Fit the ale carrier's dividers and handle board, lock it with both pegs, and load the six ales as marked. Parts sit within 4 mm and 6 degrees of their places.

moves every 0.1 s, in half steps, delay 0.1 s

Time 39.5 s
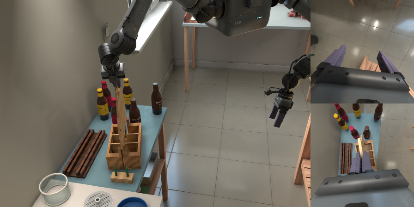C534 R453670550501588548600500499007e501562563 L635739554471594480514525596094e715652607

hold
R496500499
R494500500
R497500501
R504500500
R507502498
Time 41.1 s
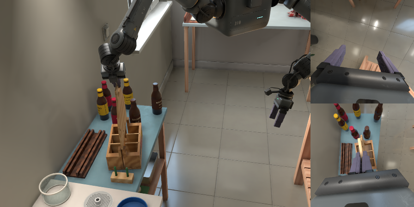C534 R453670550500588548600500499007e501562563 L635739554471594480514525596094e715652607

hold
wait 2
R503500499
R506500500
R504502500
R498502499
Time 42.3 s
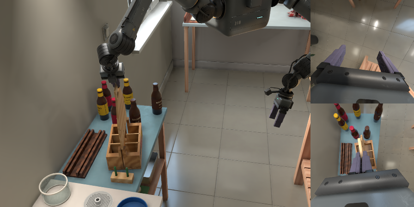C534 R452670550501588548600499499007e500562562 L635739554471594480514525596094e715652607

R504508500
R502512501
R500500500
R502500501
hold
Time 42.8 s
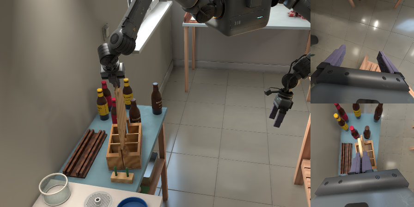C534 R453670550501588548600500499007e501562563 L635739554471594480514525596094e715652607

hold
hold
hold
R500496500
R500492500
hold
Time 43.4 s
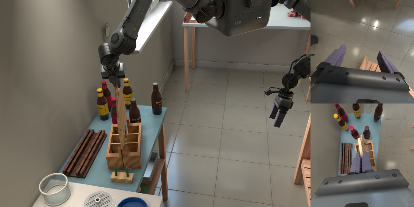C534 R453670550501588548600500499007e501562563 L635739554471594480514525596094e715652607

hold
hold
R498498499
R496498500
R496498500
hold
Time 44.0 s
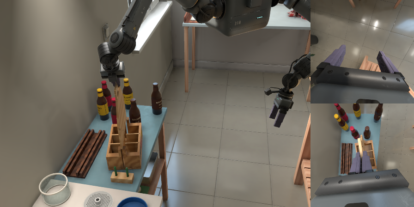C534 R452669551501588548600500499007e501561563 L635738554471594480514525596094e715652607

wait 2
R501502498
R501504498
R500508500
R498508499
R498510499
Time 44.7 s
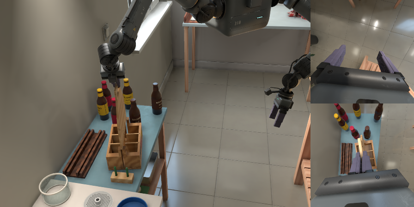C534 R452670550501588548600500499007e500562563 L635739554471594480514525596094e715652607

R500510500
R500508500
R500508500
R501510498
R501510498
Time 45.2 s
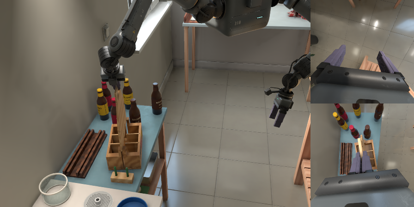C534 R452673551501588548600500499007e499564562 L635739554471594480514525596094e715652607

R498510499
R498508499
R500508500
R500510500
R500510500
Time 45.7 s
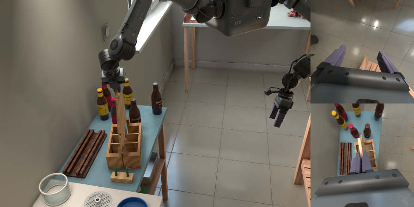C534 R452676550501588548600500499007e498566562 L635739554471594480514525596094e715652607

R500508500
R500508500
R500510500
R500510500
R498510499
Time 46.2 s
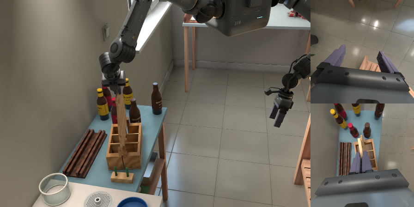C534 R452679550501588548600500499007e497568561 L635739554471594480514525596094e715652607

R498510499
R501508498
R501508498
R500508500
R500510500
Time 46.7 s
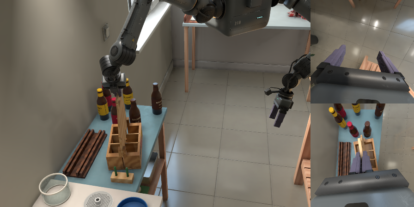C534 R452682550501588548600500499007e496570561 L635739554471594480514525596094e715652607

R501510498
R499510497
R498508499
R499508502
R500510500
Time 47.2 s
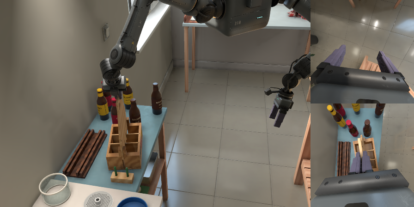C534 R452686550501588548600500499007e494572561 L635739554471594480514525596094e715652607

R500510500
R500508500
R500508500
R501510498
R501510498
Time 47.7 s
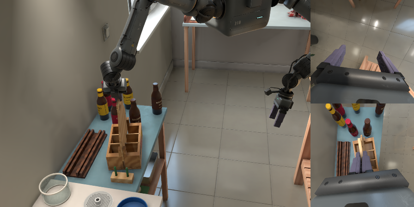C534 R452688551501588548600500499007e493574560 L635739554471594480514525596094e715652607

R498508499
R498506499
R500506500
hold
hold
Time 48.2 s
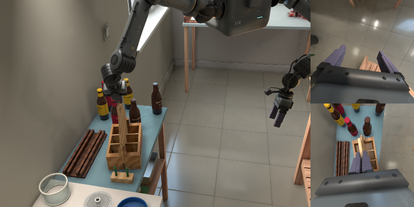C534 R452691550501588548600500499007e493576560 L635739554471594480514525596094e715652607

hold
R498510499
R498522499
R500528500
R501528498e496518494
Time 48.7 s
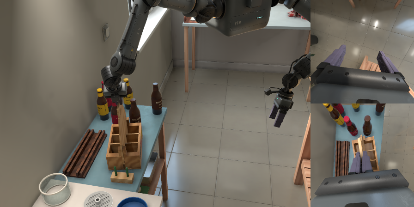C534 R452694551501588548600500499007e492578559 L635739554471594480514525596094e715652607

R500524500e498516493
R498516499
hold
hold
R501498498
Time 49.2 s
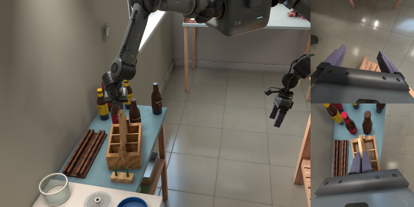C534 R452700550501588548600500499007e491582558 L635739554471594480514525596094e715652607

hold
R500500500500500500514
hold
hold
hold
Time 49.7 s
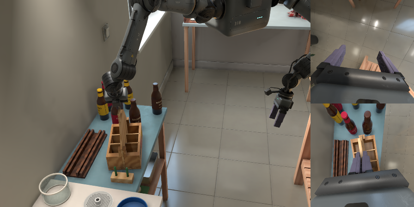C534 R452700550501588548600500499008e491582558 L635739554471594480514525596094e715652607

hold
hold
R500498500
R500484496
R499468491500502500508
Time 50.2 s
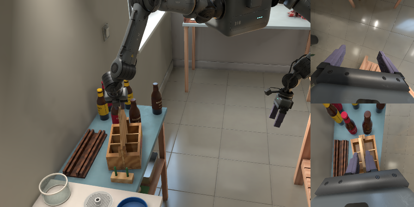C534 R452699550501588548600500499021e491581558 L635739554471594480514525596094e715652607

R496458483496506505500
R492458477492514510500
R474470466486526520500
R457486457478536528500
R444506450474542533500
